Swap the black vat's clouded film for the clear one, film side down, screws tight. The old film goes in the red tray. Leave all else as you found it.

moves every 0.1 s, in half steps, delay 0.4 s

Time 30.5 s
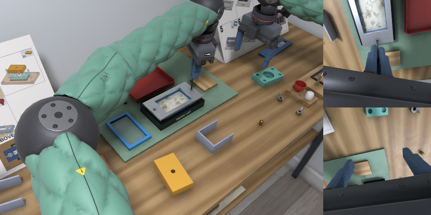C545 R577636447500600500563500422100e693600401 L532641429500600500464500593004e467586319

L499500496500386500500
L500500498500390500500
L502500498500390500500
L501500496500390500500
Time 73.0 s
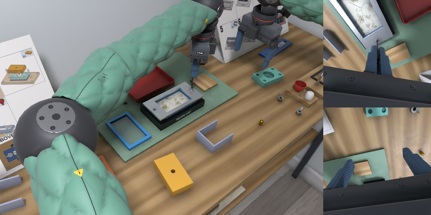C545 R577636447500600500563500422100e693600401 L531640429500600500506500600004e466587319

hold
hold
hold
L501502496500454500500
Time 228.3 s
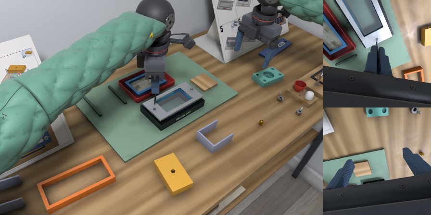C545 R577636448500600500564500423100e694600401 L503637405505600500508500400004e437588295

hold
L501496496
hold
hold
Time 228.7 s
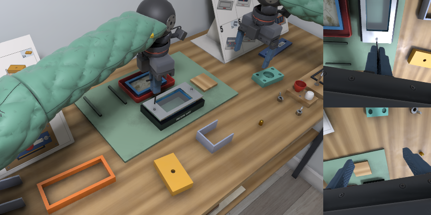C545 R577636448500600500564500423100e694600401 L503637405504600502548500412004e437584294

hold
L500506498
L500516498
L500518498
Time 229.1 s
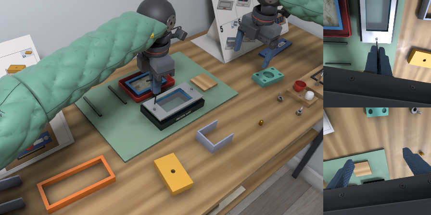C545 R577636448500600500564500423100e694600401 L503637405504600502548500412004e437584294

L499512496
L499506496
L500502498
L500502498
L500502498
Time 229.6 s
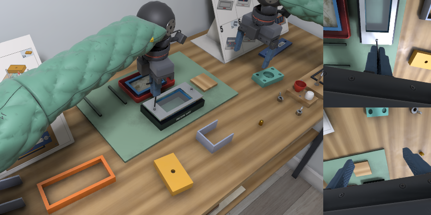C545 R577636448500600500564500423100e694600401 L503640405504600502547500412004e437586294

L499502496500498500500
L499500496
hold
hold
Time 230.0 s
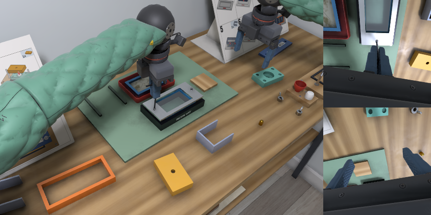C545 R577636448500600500564500423100e694600401 L503641405504600502547500412004e437586294

L499496496500546500500
L500496498500590500500
L502498498500606500500
L502498498500608500500e513520520
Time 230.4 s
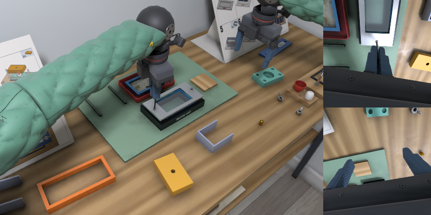C545 R577636448500600500564500423100e694600401 L503642405505600502548500412004e436587294

L501498496502606500500
L501498496502606500500
L501498496500608500500
L502498498500608500500
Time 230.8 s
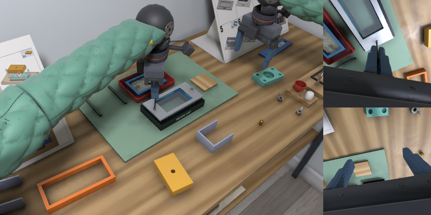C545 R577636448500600500564500423100e694600401 L503642405505600499487499401004e437590295

L501498496500608500500
L501498496500608498500
L501498496498610498500
L499498496498612500500
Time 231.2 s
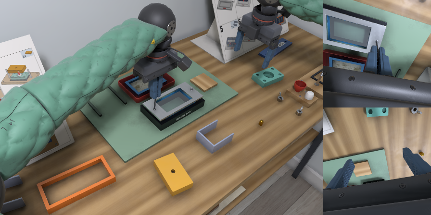C545 R577636448500600500564500423100e694600401 L503642405502600496419500442004e438593297

L499498496500612500500
L499498496500610498500
L499498496500610498500
L499498496500612500500
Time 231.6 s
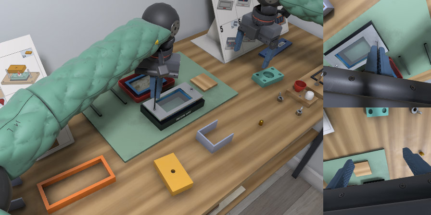C545 R577636448500600500564500423100e694600401 L503642405498600495402500521004e439596299

L499498496498612500500
L499498496498610500500
L499498496500608500500
L499498496500606500500
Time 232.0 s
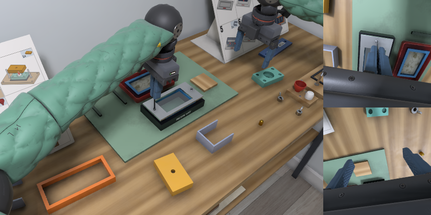C545 R577636448500600500564500423100e694600401 L503642405496600498452500588004e438598299

L499498496498596500500
L499498496498578500500
L501498496498568502500
L502498498498564502500
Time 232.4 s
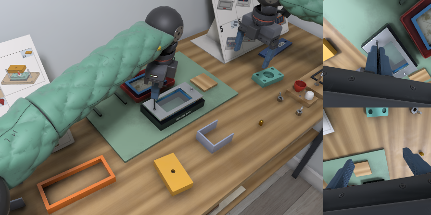C545 R577636448500600500564500423100e694600401 L503642405496600502533499594004e437600298

L500498498498562500500
L499498496500562498500
L499498496500564500500e503506503
L500498498498566500500
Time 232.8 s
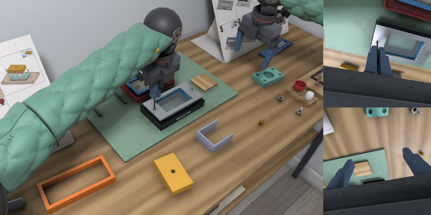C545 R577636448500600500564500423100e694600401 L503642405497600505580500560004e436602297

L500498498498550500500
L502498498500524500500
hold
hold
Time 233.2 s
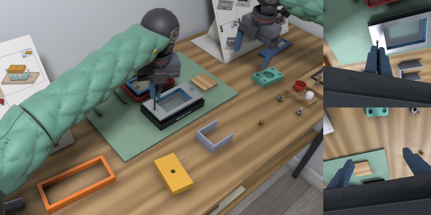C545 R577636448500600500564500423100e693600401 L503642405499600506599500517004e435603296

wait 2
L500498498498488500500
L500498498500476500500
L500498498500472500500
L500496498500472500500
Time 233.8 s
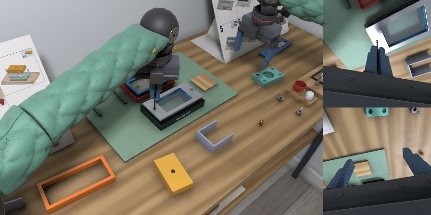C545 R577636448500600500564500423100e694600401 L503642405500600505600500501004e435603296

L502488500500474500500
L504480501502472500500
L509482504502456498500
L514488507501436496500
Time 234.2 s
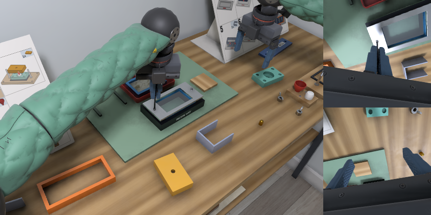C545 R577636448500600500564500423100e694600401 L503642405499600505599500514004e435603297

L519494510501416494500
L520494514501400494500
L520494514501394494500
L522492514501392494500
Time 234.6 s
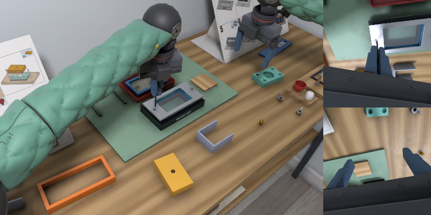C545 R577636448500600500564500423100e694600401 L504640406499600504592499539004e436601298

L522494514501392494500
L520494514501394494500
L520494514501392494500
L522494514499392494500
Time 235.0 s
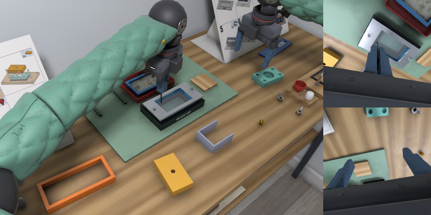C545 R577636448500600500564500423100e694600401 L508639409500600504544496590004e440600301

L522494515498390492500
L522494515499392494500
L522494514499394494500e528490522
L520494514499392494500
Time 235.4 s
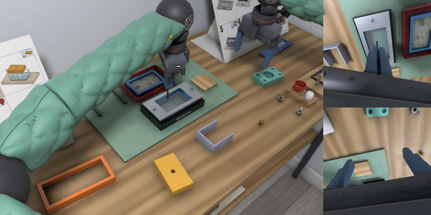C545 R577636448500600500564500423100e693600401 L512638413501600505465496594004e443598304

L520492514499392494500
L522496514497394495500
L520494514497392495500
L520494514497394495500
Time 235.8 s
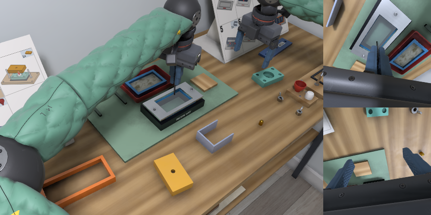C545 R577636448500600500564500423100e693600401 L517638417502600504408501538004e448595308

L522492514497394495500
L520494514497396495500
L520494514497392495500
L522494514495390495500
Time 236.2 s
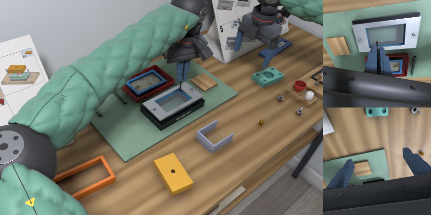C545 R577636448500600500564500423100e693600401 L522637421503600504409504458004e453592311

L521494512495394495500
L519494512497404495500
L514494509497422497500
L510494506497442497500
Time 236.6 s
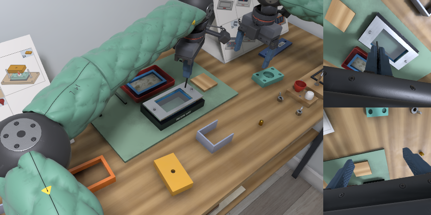C545 R577636448500600500564500423100e693600401 L526637424504600504469505405004e458589314

L507494503500460498500
L502496500500482498500
hold
L500498498500500500500
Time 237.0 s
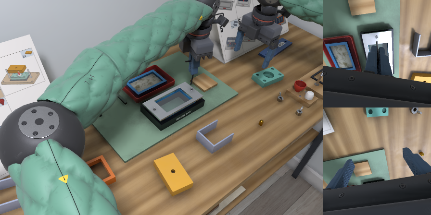C545 R577636448500600500564500423100e693600401 L530636427504600503539501408004e462586316

hold
L501496496
hold
L499498496
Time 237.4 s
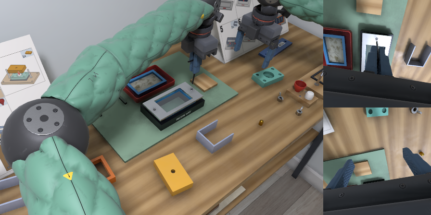C545 R577636448500600500564500423100e693600401 L531636428505600503555500416004e463585317

L500508498
L500516498
L500516498
L499510496
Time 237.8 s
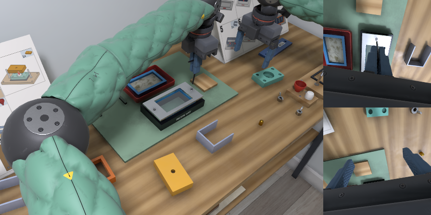C545 R577636448500600500564500423100e693600401 L531636428505600503555500416004e463585317

L499504496
L500502498
L500502498
hold
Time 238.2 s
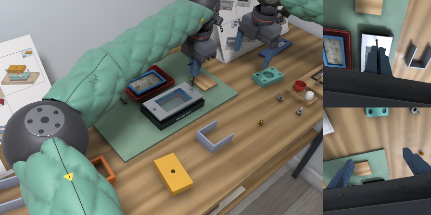C545 R577636448500600500564500423100e693600401 L531639428505600503555500416004e463587317

L499500496
hold
hold
hold
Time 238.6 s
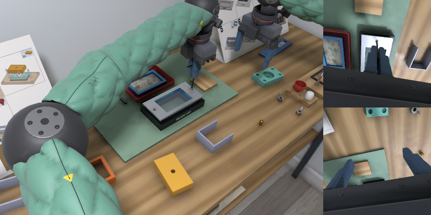C545 R577636448500600500564500423100e693600401 L531641428505600504555500416004e463587317

L500496498500544500500
L500496498500588500500
L500498498500602500500
L500498498500606500500
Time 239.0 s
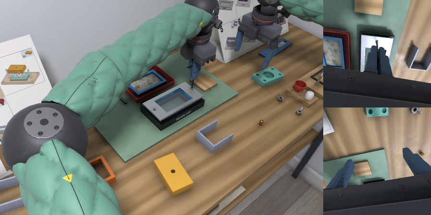C545 R577636448500600500564500423100e693600401 L531641428505600504555500416004e463588317

L502498498500606502500
L502498498502604500500
L502498498502606500500
L502498498500606500500
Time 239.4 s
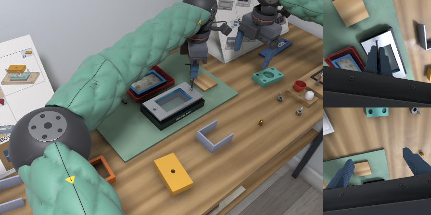C545 R577636448500600500564500423100e693600401 L531641429506600499495500400004e463591318

L502498498500608500500
L502498498500606498500
L501498496500610498500
L501498496500610500500
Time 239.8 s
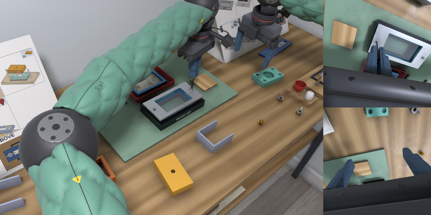C545 R577636448500600500564500423100e693600401 L531641429503600496424500435004e466594320

L501498496500612500500
L501498496500610498500
L501498496500612498500
L501498496500612498500
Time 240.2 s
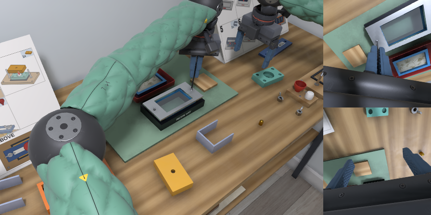C545 R577636448500600500564500423100e693600401 L532641429499600494401500511004e468595322

L501498496498610500500
L499498496498610500500
L499498496500610500500
L499498494500610498500
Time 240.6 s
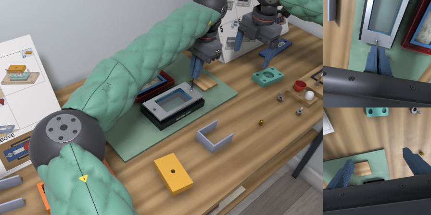C545 R577636448500600500564500423100e693600401 L532641429495600497441500581004e468596322

L499498494500610500500
L499498496498608500500
L499498496498610500500
L499498496498610500500
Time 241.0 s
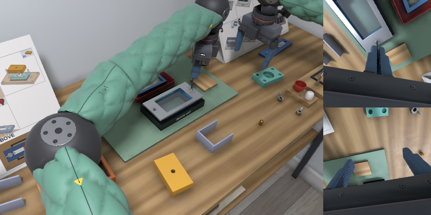C545 R577636448500600500564500423100e693600401 L532641428494600502522500598004e466597321

L499498496500608500500
L499496496500588500500
L499490496500546500500
L499484496498498502500
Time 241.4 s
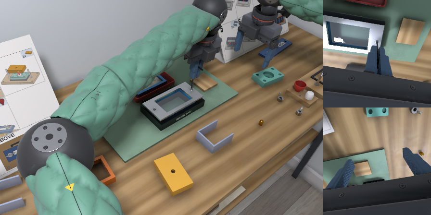C545 R577636448500600500564500423100e693600401 L532641428497600505587500549004e464599320

L501484496498444502500
L502488498500408500500
L502494498502394500500
L500496498500390500500
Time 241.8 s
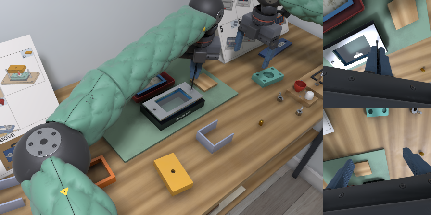C545 R577636448500600500564500423100e693600401 L531641428500600506600500501004e462601319

L500496498500392500500
L500494498500390500500
L502492498502390500500e527470512
L502492498502392500500e527464510
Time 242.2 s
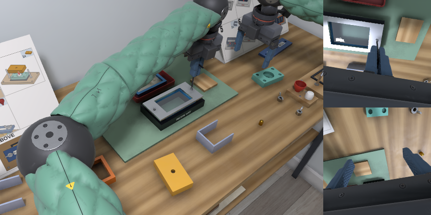C545 R577636448500600500564500423100e693600401 L532639428496600504576500565004e464597320

L500492498500388500500e527482512
L500496498500390500500
L500494498500392500500
L498492498500388500500
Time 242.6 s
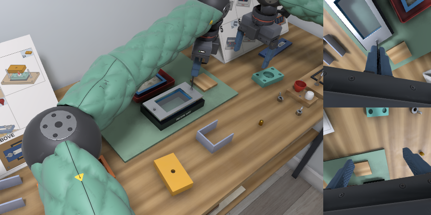C545 R577636448500600500564500423100e693600401 L532639429494600500504500600004e467593321

L497492497500388500500
L499494496500388502500
L499494496500390502500e517474502
L500494498502388500500e516462500
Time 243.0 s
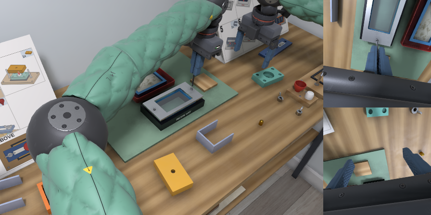C545 R577636448500600500564500423100e693600401 L532638429496600495428501570004e469588321

L500492498502390500500
L497494497500390500500
L497494497500388500500
L499494496500390500500
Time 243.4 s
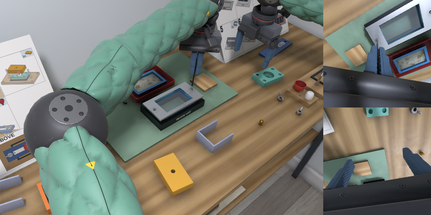C545 R577636448500600500564500423100e693600401 L531638429500600494400500492004e470584321

L501494496500390500500
L501492496500388500500e511478495
L499494496500390500500e516474498
L499492496500388500500
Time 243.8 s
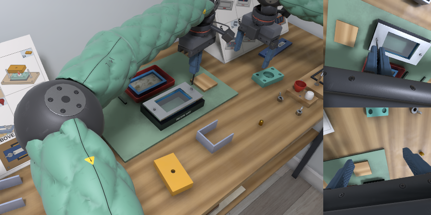C545 R577636448500600500564500423100e693600401 L531637429505600496439500421004e469577318

L499494496500398500500
L499496496502436500500
hold
L499496496500496500500
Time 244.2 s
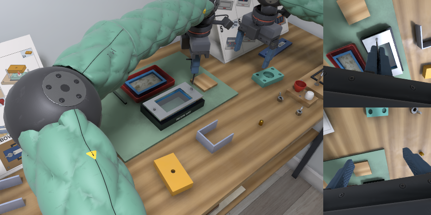C545 R577636448500600500564500423100e693600401 L531637429506600501519500402004e469570315

hold
hold
hold
L500508498
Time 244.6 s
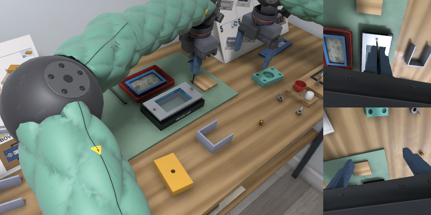C545 R577636448500600500564500423100e693600401 L531636428505600504554500416004e471564313

L500518498
L499518496
L501510496
L501506496
L500502498
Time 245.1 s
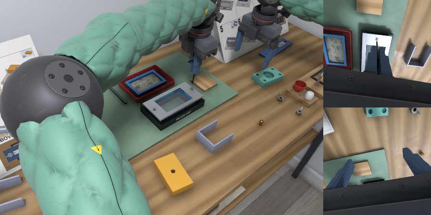C545 R577636448500600500564500423100e693600401 L531637428505600504555500416004e471565314

L500502498
hold
L499502496
hold
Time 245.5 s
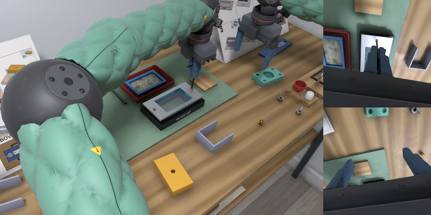C545 R577636448500600500564500423100e693600401 L531641428505600503555500416004e470566314

hold
L500498498500546500500
L500498498500594500500
L500498498500608500500
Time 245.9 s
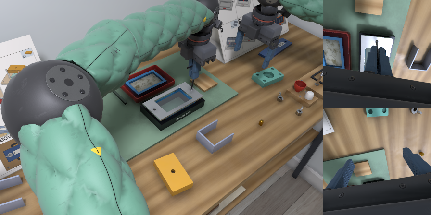C545 R577636448500600500564500423100e693600401 L531641428505600504555500416004e470567314

L500498498500610500500
L502498498500612500500
L502498498500610500500
L502498498500612498500
